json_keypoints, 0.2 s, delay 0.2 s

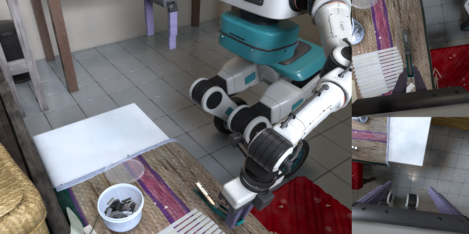R 410 -75 267, 0 0 -100, 0 -100 0, 128. L 544 478 38, 0 -19 -98, -100 0 0, 20. Camera 908 782 662, -44 -68 -59, -84 55 0
{"right": {"points": [409.5, -74.7, 386.6, 409.5, -0.7, 266.6, 409.5, -148.7, 266.6]}, "left": {"points": [543.9, 500.4, 155.4, 524.1, 477.5, 37.6, 563.9, 477.6, 37.6]}}

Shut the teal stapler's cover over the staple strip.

{"right": {"points": [409.6, -74.8, 386.6, 409.6, -0.8, 266.6, 409.5, -148.8, 266.6]}, "left": {"points": [545.9, 452.2, 174.4, 527.6, 466.4, 55.4, 561.5, 466.6, 55.1]}}
